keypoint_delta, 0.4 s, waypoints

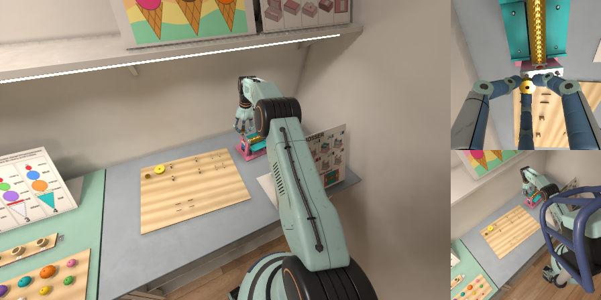R 96 592 716, 0 100 0, -14 0 -99, 20, tips 0 -16 146, 17 9 146, -16 10 146. Base. Camera 754, 0 72 69, 100 0 0

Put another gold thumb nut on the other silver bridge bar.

R501513501497499486502499515t501512494i481491489m517491490 B500500500
